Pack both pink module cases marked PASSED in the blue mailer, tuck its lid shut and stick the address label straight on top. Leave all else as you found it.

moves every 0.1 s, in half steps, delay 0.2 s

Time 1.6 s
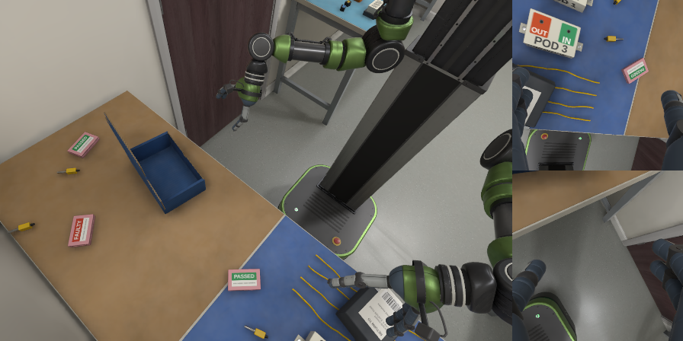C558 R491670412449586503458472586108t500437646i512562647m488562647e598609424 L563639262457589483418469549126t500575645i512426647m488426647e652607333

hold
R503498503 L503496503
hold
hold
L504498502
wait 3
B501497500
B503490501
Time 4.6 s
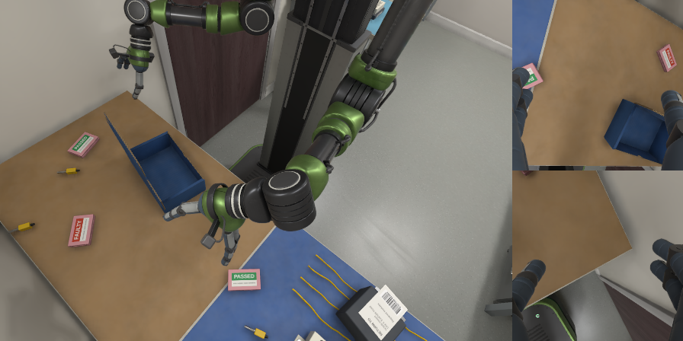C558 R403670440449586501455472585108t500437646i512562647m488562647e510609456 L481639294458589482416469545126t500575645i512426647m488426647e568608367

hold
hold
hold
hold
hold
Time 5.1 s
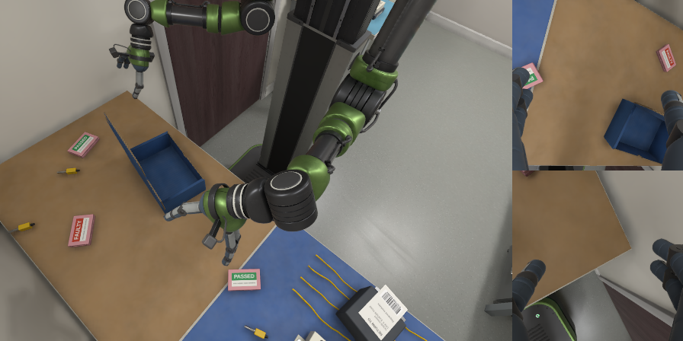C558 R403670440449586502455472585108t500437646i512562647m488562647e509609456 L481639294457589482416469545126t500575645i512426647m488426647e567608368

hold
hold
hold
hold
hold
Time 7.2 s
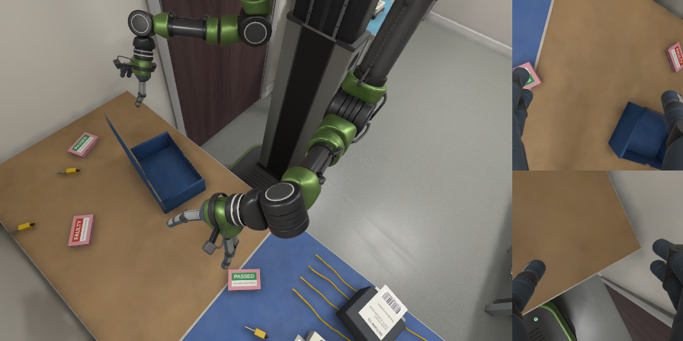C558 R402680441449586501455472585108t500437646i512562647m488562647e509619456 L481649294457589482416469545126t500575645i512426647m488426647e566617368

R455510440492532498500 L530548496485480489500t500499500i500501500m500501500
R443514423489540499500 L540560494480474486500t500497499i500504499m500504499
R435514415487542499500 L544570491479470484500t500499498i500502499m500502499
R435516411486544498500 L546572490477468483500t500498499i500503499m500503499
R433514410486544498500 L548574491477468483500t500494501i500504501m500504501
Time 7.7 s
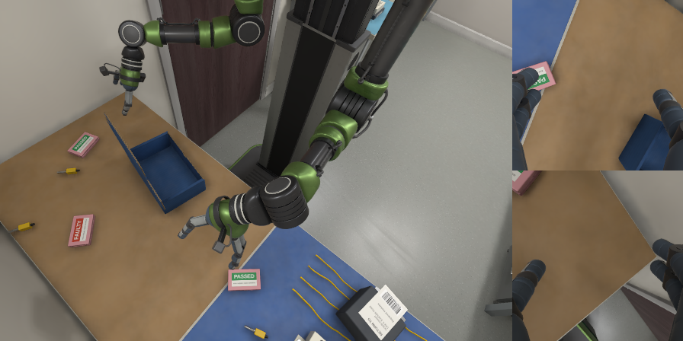C558 R394682430451587507472476593108t500437646i512562647m488562647e502620458 L486658293466589469409479537113t500566646i512436647m488436647e570619373

R433514410485544500500 L547574493477468483500t500481502i500515502m500515502
R433514410485544500500 L547574493477468483500t500494501i500504501m500504501
R435514411485544500500 L546574490477468483500t500504499i500497499m500497499
R435514411486544498500 L546574490477468483500
R436512414487542499500 L545572492478470486500
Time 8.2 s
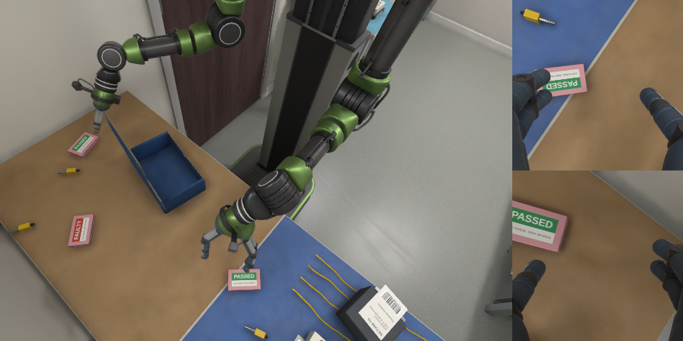C558 R379686411455588514503486599108t500437646i512562647m488562647e486620454 L496673290487586450401495516093t500554647i512445648m488445648e575620382

R440512420487540499500 L541566492480472486500
R452508436489532499500 L534550493483478490500
R468504455492524498500 L522534495488484492500
R483502475 L513518500
R494500489497506501500
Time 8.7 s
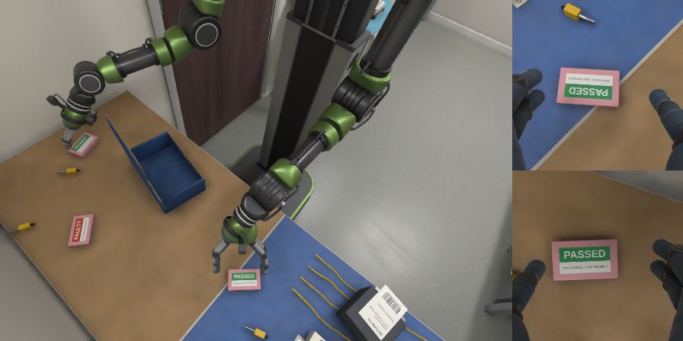C558 R367689395461590519531494595108t500437646i512562647m488562647e469616443 L505687288507578438400506496108t500563646i512438647m488438647e576621384

R499498497
hold
hold
hold
R504508500t500503500i500498500m500498500 L505506494t500498500i500502500m500502500
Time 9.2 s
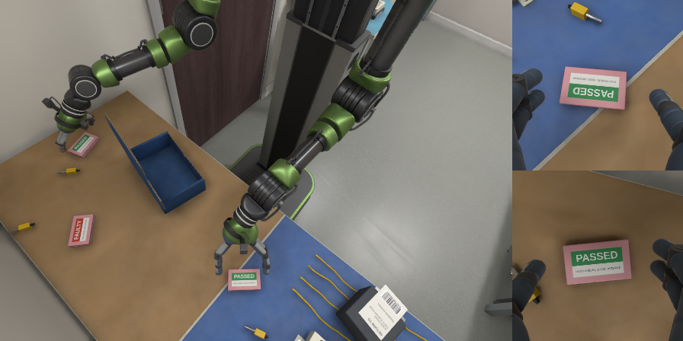C558 R365689392462591519535495593108t500437646i512562647m488562647e465615440 L506689288510577436400507494108t500563646i512438647m488438647e576620384

R507518499500498500500t500514502i500490502m500490502 L508516488t500487502i500510502m500510502
R505528498t500505501i500497501m500497501 L510526483500502500500t500496501i500504501m500504501
R503534499500498500500t500516501i500487501m500487501 L509534480t500485501i500512501m500512501
R500536500t500494499i500503499m500503499 L507538484t500505499i500497499m500497499
R497534503 L506538487
R496530505t500490498 L504532491t500509498
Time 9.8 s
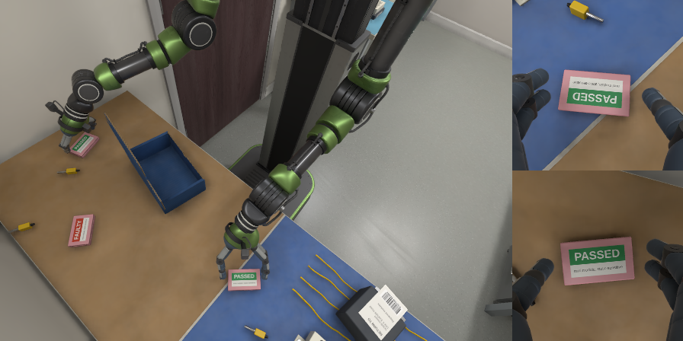C558 R366692392462591519534495594094t500445647i512556648m488556648e464615440 L507692286509577436400507494095t500555647i512444648m488444648e575620382

R496526505 L503528493
hold
L503508499
hold
Rt500505500i500497499m500497499 Lt500495500i500503500m500503500
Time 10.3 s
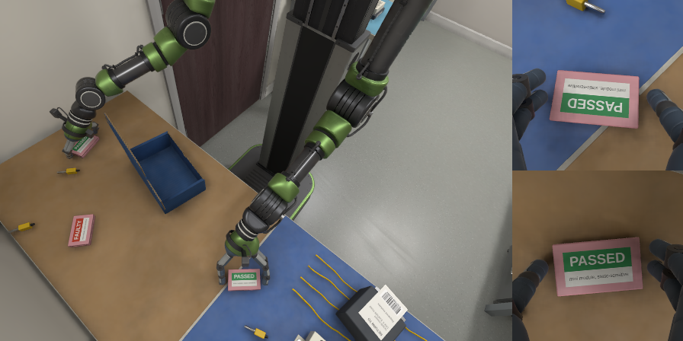C558 R365700392462591519534495594102t500440645i512559647m488559647e461613438 L508699283509577436400507495102t500560645i512441647m488441647e572620379

Rt500513500i500489499m500489499 Lt500487500i500511500m500511500
Ri500489500m500489500 Lt500487500i500511500m500511500
Rt500511500i500488500m500488500 Lt500489500i500511500m500511500
Ri500496501m500493501 Lt500494500i500502500m500504500
Rt500520499i500488500m500483500 Lt500482499i500510500m500515500
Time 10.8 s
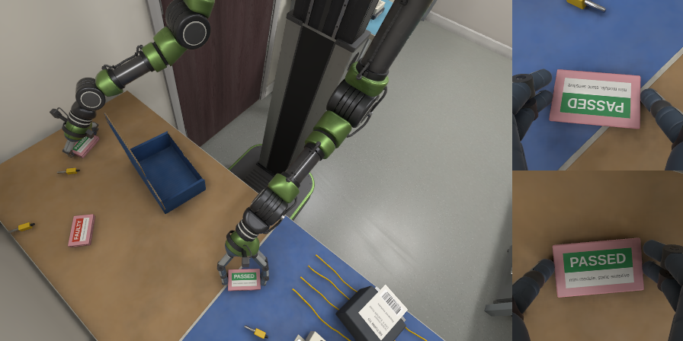C558 R365700392462591518534495594089t500447645i512553646m488553646e461613438 L508700283509577436400507495089t500553645i512447647m488447647e572620379

Rt500533496i500480499m500472499 Lt500469496i500518499m500526499
Rt500533495i500478498m500470498 Lt500467495i500521498m500530498
Rt500536493i500473496m500466496 Lt500465492i500521496m500539495
Rm500465496 Lt500471494i500512497m500538497
Lt500480497i500501500m500533499
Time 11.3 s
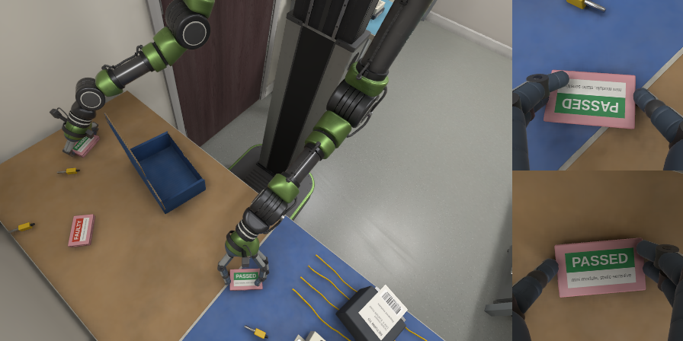C558 R365700392462591519534495594081t500452645i512546647m488553646e461613438 L508700283509577436400507495072t500544645i512467646m488442646e572620379

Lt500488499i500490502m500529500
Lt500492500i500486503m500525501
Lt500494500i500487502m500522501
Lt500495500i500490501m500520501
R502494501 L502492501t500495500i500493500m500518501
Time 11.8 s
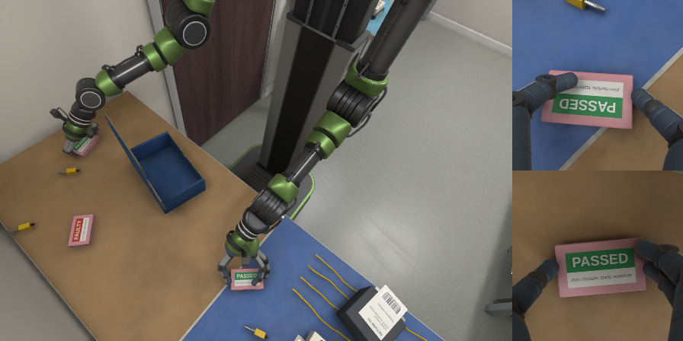C558 R365700392462591518534495594081t500452645i512546647m488553646e461613438 L508700283509577436400508495071t500543645i512470646m488441646e572620379

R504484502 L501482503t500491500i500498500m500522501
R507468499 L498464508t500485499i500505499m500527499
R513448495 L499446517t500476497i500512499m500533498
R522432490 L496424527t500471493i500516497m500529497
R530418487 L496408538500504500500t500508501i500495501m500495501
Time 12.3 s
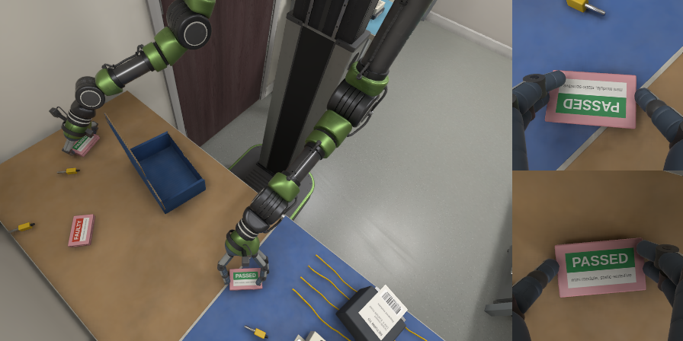C558 R365698392462591519534495594081t500452645i512546647m488553646e462614439 L508697283509577436400508495072t500544645i512461646m488449646e573620380

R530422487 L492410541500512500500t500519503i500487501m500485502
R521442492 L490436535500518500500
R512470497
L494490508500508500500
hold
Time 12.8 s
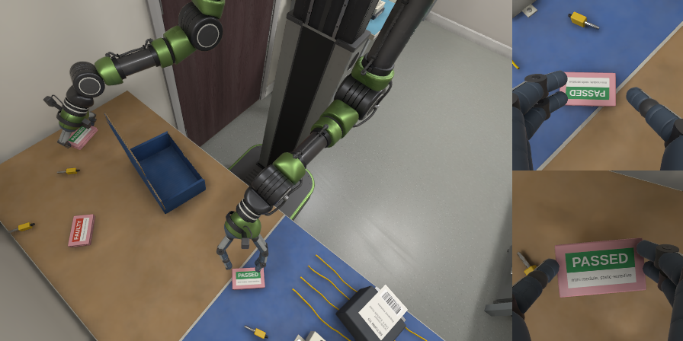C558 R370684390462591518534495594081t500452645i512546647m488553646e469616442 L506681290506577436400507500064t500541645i512460647m488460647e579621387

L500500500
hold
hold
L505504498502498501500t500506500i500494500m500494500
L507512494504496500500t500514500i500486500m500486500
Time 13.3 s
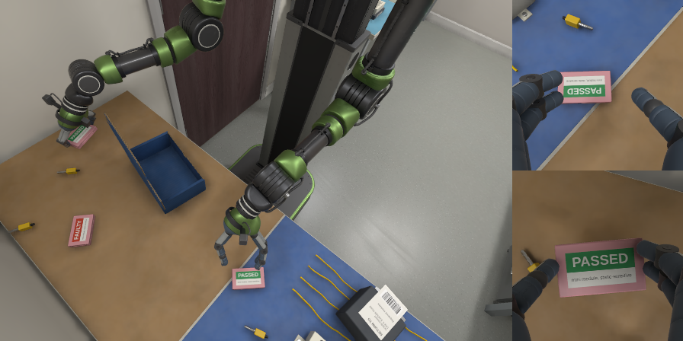C558 R370682390462591518534495594081t500452645i512546647m488553646e470617442 L505680291504577436400508503069t500544646i512458646m488458647e580621388

L510520492506494501500t500516500i500484500m500484500
L511526490508494502500
L514526489508492502500
L515526487510492502500
L515526487510492502500
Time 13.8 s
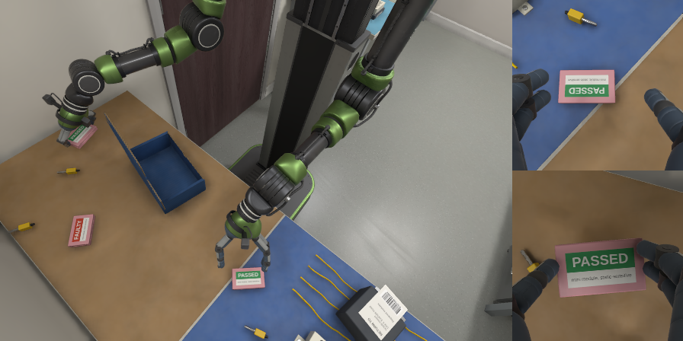C558 R370682390462591518534495594081t500452645i512546647m488553646e470617442 L506683290505579438400507501099t500559646i512443647m488443647e578621387

L514528489508494502500
L512528488508494502500
L512528488508494502500
L510528487506494501500
L509532489506494501500
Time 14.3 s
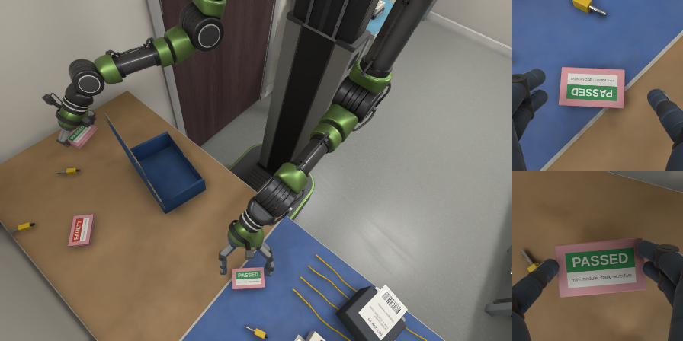C558 R370682390462591518534495594081t500452645i512546647m488553646e470617442 L509689287507583444400506496103t500560646i512441647m488441647e576620384

L509534491
L506534492
L505532494
L503528493
hold
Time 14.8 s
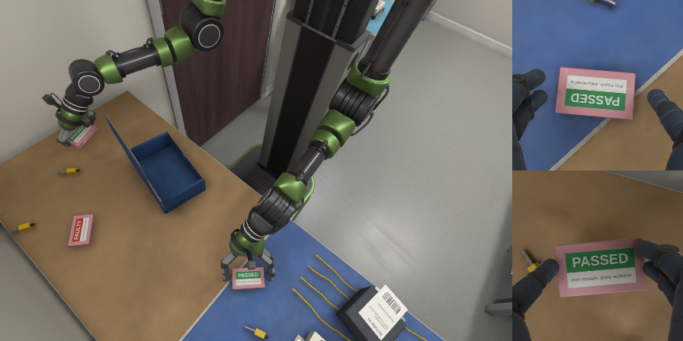C558 R370682390462591518534495594081t500452645i512546647m488553646e470617442 L511696285509585448400506493103t500560646i512441647m488441647e574620380

hold
L502502501
Lt500496500i500504500m500504500
Lt500489500i500512500m500512500
Lt500489500i500512500
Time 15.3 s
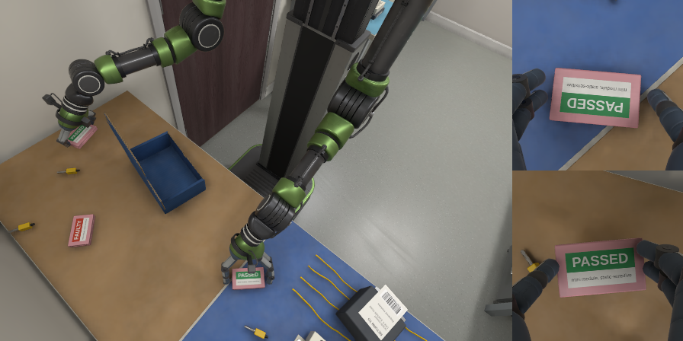C558 R370682390462591518534495594081t500452645i512546647m488553646e470617442 L511700284509585448400506493103t500560646i512441647m488441647e572620378

Lt500489500i500512500m500512500
Lt500495500i500503500m500504500
Lt500482499i500510500m500515500
Lt500470497i500519499m500525499
Lt500466495i500522498m500530498
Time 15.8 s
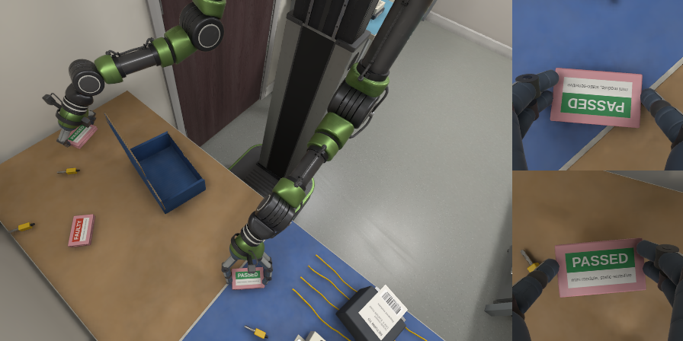C558 R370682390462591518534495594081t500452645i512546647m488553646e470617442 L511700284509585448400506493084t500552645i512454647m488448647e572620378

Lt500464493i500520497m500539495
Lt500466492i500510498m500545493
Lt500473495i500497501m500536497
Lt500480498i500486503m500531499
Lt500488499i500481502m500526500
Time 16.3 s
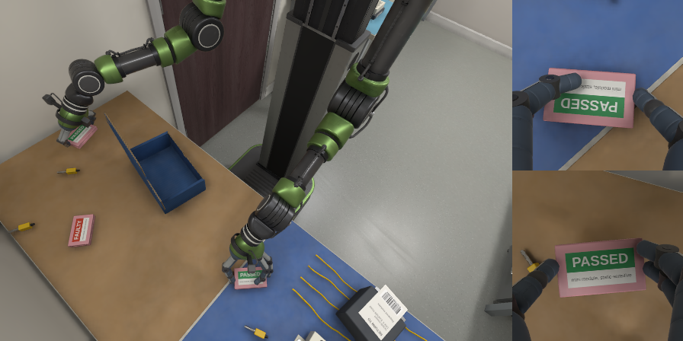C558 R370682390462591518534495594081t500452645i512546647m488553646e470617442 L511700284509585448400506493067t500543645i512477644m488442646e572620378

Lt500492500i500483502m500524500
Lt500495500m500521501
Lt500492500i500498500m500524500
Lt500485498i500508499m500535498
Lt500474496i500516498m500541496
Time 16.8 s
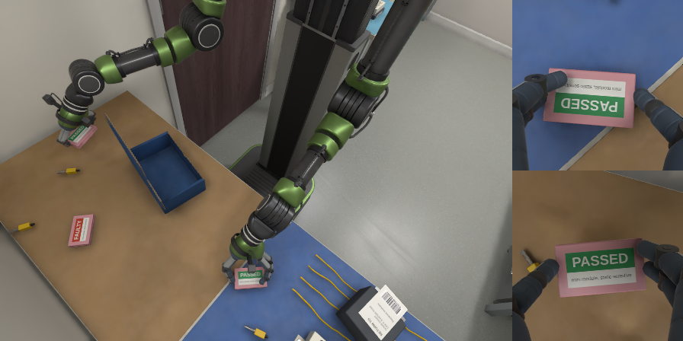C558 R370682390462591518534495594081t500452645i512546647m488553646e470617442 L511700284509585448400506493077t500545645i512461646m488442646e572620378

L500498500t500468494i500518497m500543495
Lt500469494i500510499m500540496
Lt500476496m500532498
Lt500483498i500495501m500528499
Lt500488500i500491502m500524500
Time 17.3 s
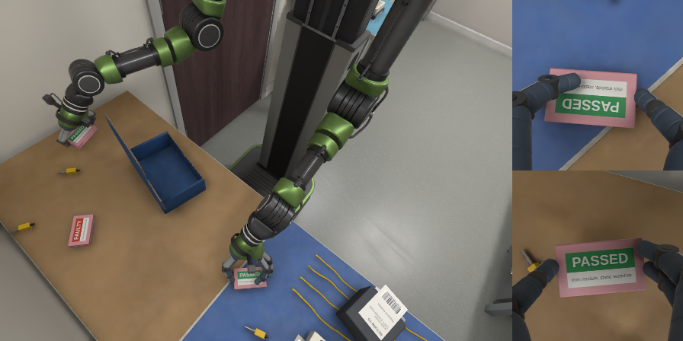C558 R370682390462591518534495594081t500452645i512546647m488553646e470617442 L511700284509585448400506493068t500545645i512476644m488444646e572620378

Lt500492500i500488501m500522500
Lt500485499i500499500m500533498
Lt500472495i500512497m500540496
Lt500466493i500519495m500542495
Li500512497m500544494
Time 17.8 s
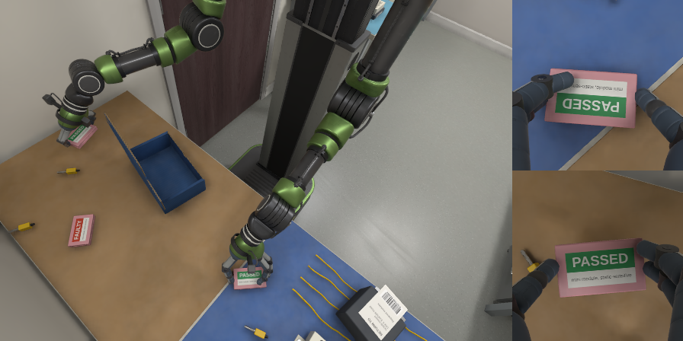C558 R370682390462591518534495594081t500452645i512546647m488553646e470617442 L511700283509585448400506493073t500546645i512468645m488444646e572620378

Lt500467493i500505499m500546494
Li500500501m500547494
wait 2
R508494510498498499500 L501490503
R518490524496494498500 L500476504
R534484546495488498500 L499458511
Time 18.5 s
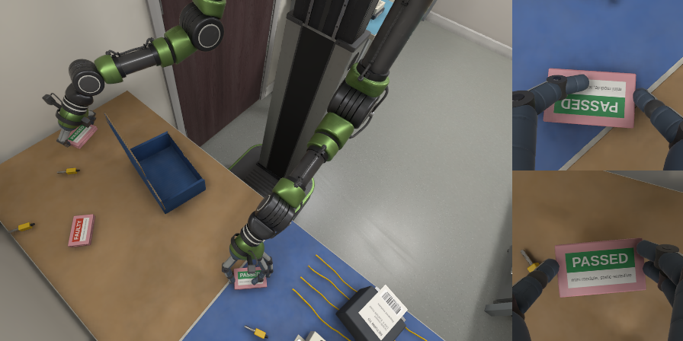C558 R370682390462591518534495594081t500452645i512546647m488553646e470617442 L511700283509585448400506493064t500544645i512483643m488443645e572620378

R551476565490482498500 L500442520
R572468577488474497500 L497422530
R590460578486468498500 L497414536500502500500
R604456565485464500500 L488420536500512500500
R613456547485462500500 L482440534500526500500
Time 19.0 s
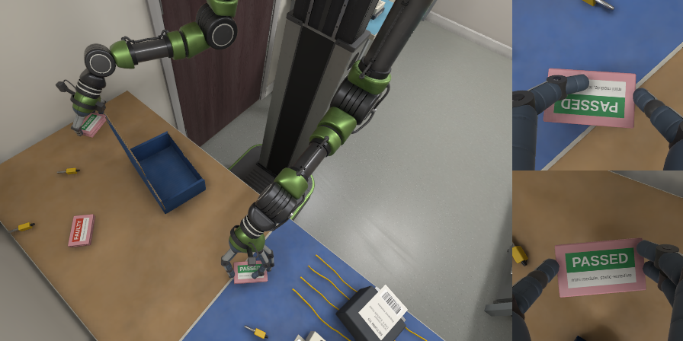C558 R377679399462592510525499597081t500452645i512546647m488553646e480620450 L510692286509585448400506493064t500544645i512483643m488443645e575620382

R619458519487460500500 L474458532500536500500
R619462495490458502500 L473470530500544500500
R615466469492456503500 L470476528500546500500
R611470450494456504500 L469476530500548500500
R602474430496458505500 L469478530500548500500
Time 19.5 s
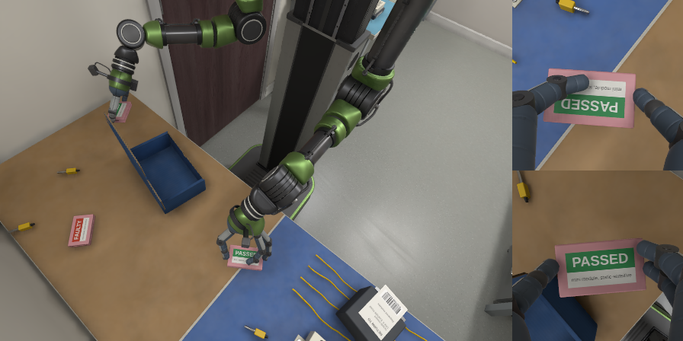C558 R403670406462592489494510599081t500452645i512546647m488553646e502620460 L505679294498585447401506514064t500544645i512483643m488443645e579621387

R595478418499458506500 L469476530500548500500
R589484407501460507500 L469478530500548500500
R583488400502460505500 L469478530502548501500
R579490395504462506500 L469478530502548501500
R573492393505464504500 L468476527502548501500
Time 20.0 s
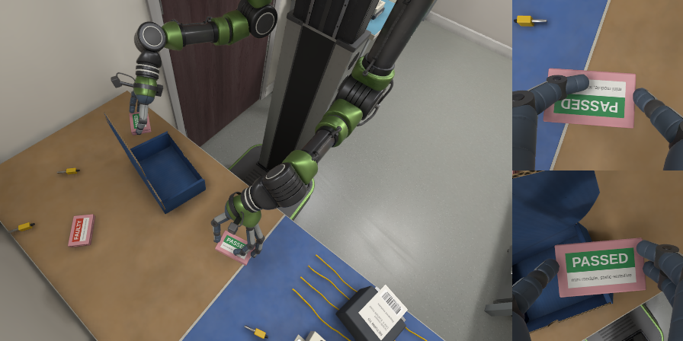C558 R422665392463590477467510594081t500452645i512546647m488553646e510618467 L499675299482585450410507544064t500544645i512483643m488443645e579621387

R572494390506464505500 L470476528500546500500
R572496390506466505500 L472478527500544500500
R576500392508466506500 L477482520500536500500
R577500394509466504500 L484488515500526500500
R578500402509468504500
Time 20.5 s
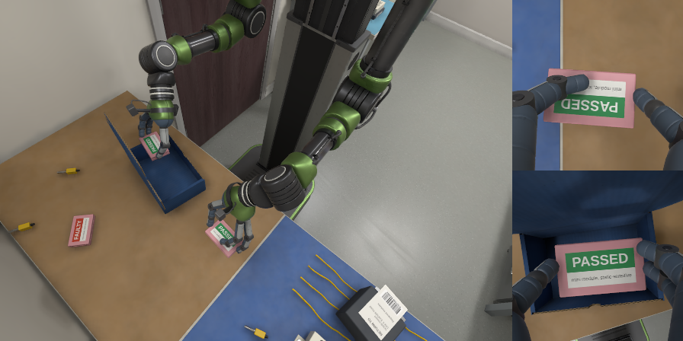C558 R437664370466590472443504582081t500452645i512546647m488553646e501620466 L492670305466585459430506571064t500544645i512483643m488443645e576620383

R570500413509472504500 L498496505
R558500436507478503500 L500496504502502501500
R540500457505484502500
R523498478
L502498501
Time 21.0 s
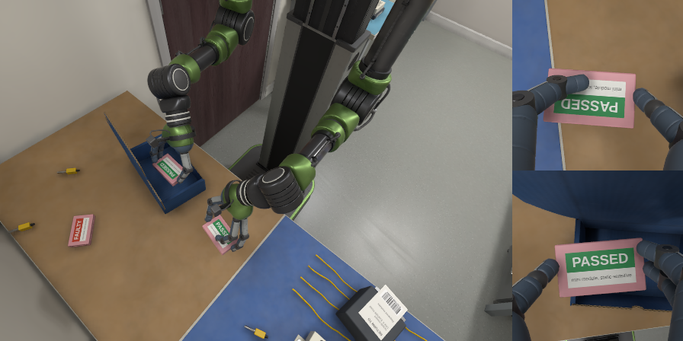C558 R452665350468590471427496568081t500452645i512546647m488553646e493621456 L489669307462585464439506579064t500544645i512483643m488443645e575620382

hold
hold
hold
B497502495
B490508481
B481515463
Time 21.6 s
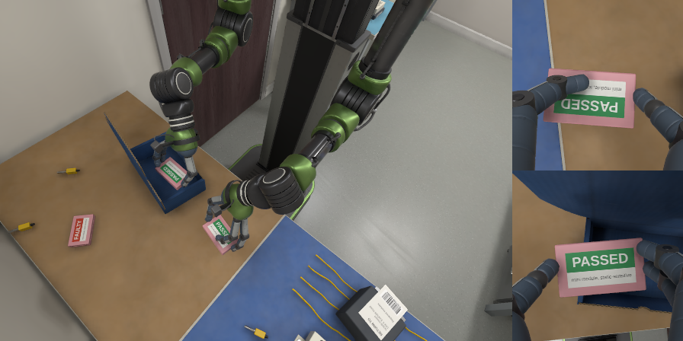C558 R455665347469591471424495565081t500452645i512546647m488553646e492621454 L489669307461585464439506579064t500544645i512483643m488443645e575620381

L506496505 B473522449
B470524444
B472522448
B478516460
L494502495500500500500 B488509478
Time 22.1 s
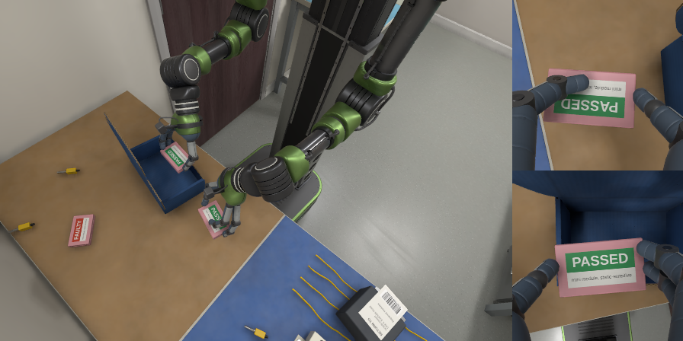C558 R456665363466591475434495575081t500452645i512546647m488553646e508621465 L485669319457585470450506587064t500544645i512483643m488443645e580620382

hold
hold
hold
hold
hold
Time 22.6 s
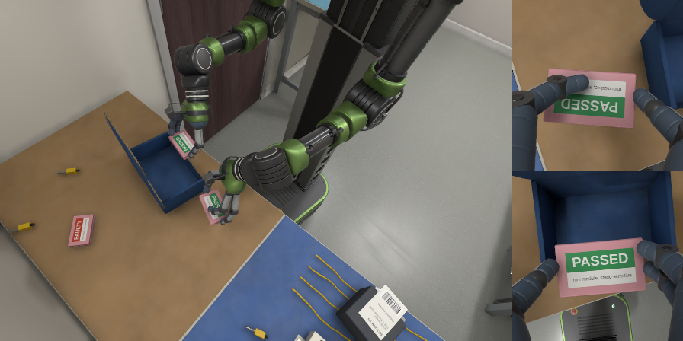C558 R458665372464591478440495580081t500452645i512546647m488553646e517621469 L483669326454585473457506590064t500544645i512483643m488443645e582620381

L509496504
hold
hold
hold
hold
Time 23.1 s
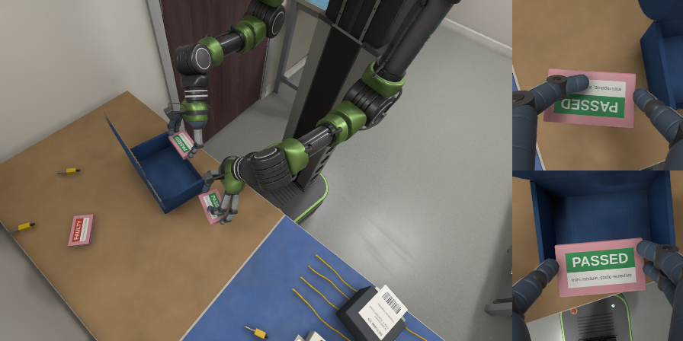C558 R459664372464591478440495580081t500452645i512546647m488553646e517621469 L484669326454585473457506590064t500544645i512483643m488443645e583620381

hold
hold
R497502497
R489510491
R473522477
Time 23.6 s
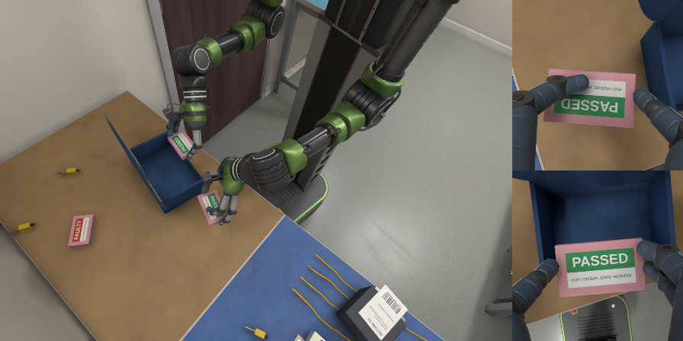C558 R458665372464591478440495580081t500452645i512546647m488553646e517621469 L483669326454585473457506590064t500544645i512483643m488443645e582620381

R461534469
R452540460
R452542460
R462532467
R475522478
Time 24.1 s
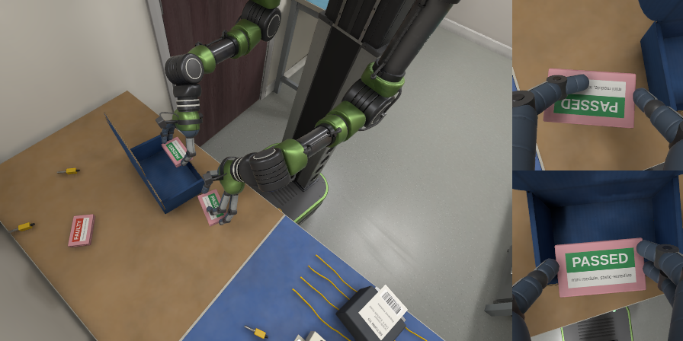C558 R452670367464591478440495580081t500452645i512546647m488553646e513620463 L483669326454585473457506590064t500544645i512483643m488443645e582620381

R487510490
R495504498
hold
hold
R500510500
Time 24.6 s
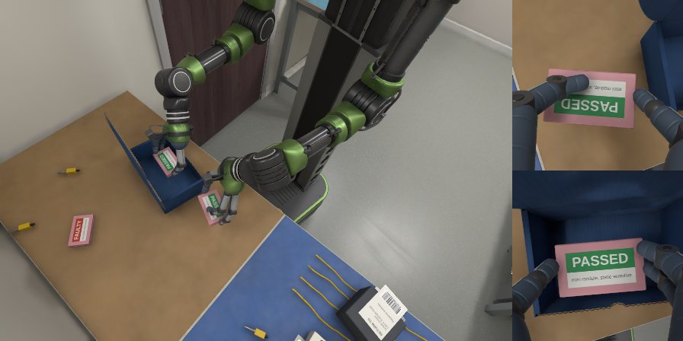C558 R447675362464591478440495580081t500452645i512546647m488553646e508619458 L483669326454585473457506590064t500544645i512483643m488443645e583620381

R496524498
R491548496
R485568495
R485582495
R485584495
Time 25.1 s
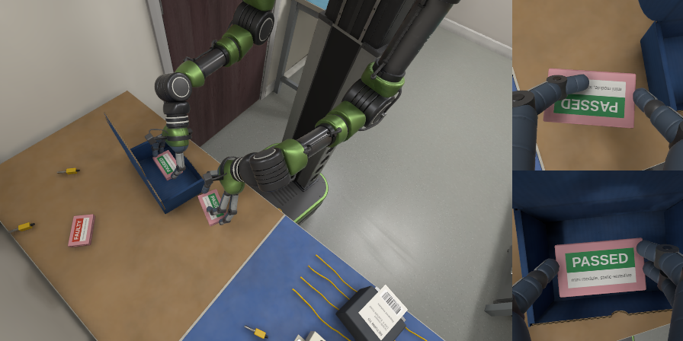C558 R446680362464591478440495580081t500452645i512546647m488553646e508619457 L483669326454585473457506590064t500544645i512483643m488443645e583620381

R489574495
R493562497
R496542498
R500530500t500527497i500480497m500473499
Rt500509500i500493500m500491501
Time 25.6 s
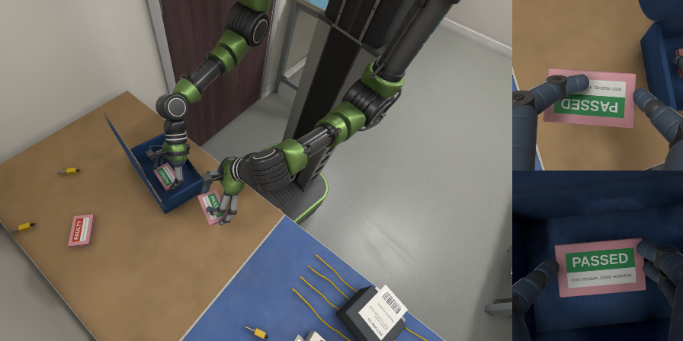C558 R443696360464591478440495580081t500452645i512546647m488553646e503617452 L483669326454585473457506590064t500544645i512483643m488443645e583620381

Rt500499500i500501500m500501500
Rt500498500i500502500m500502500
Rt500497500i500504500m500503500
Rt500496500i500505500m500503500
Rt500491500i500508500m500506500
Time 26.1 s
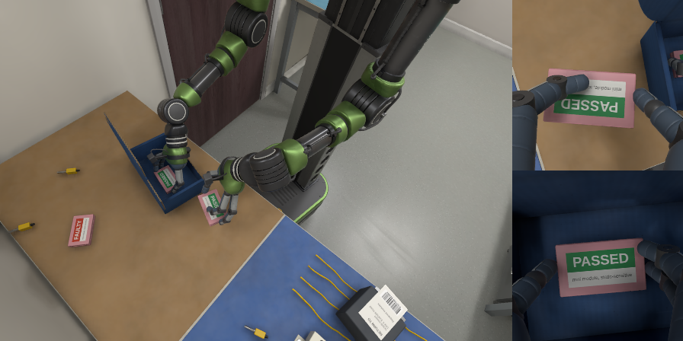C558 R442699360464591478440495580085t500450645i512547647m488556646e502617450 L483669326454585473457506590064t500544645i512483643m488443645e583620381

Rt500493500m500503500
Ri500505499m500499500
Rm500497500
Rm500497500
Ri500501500
hold
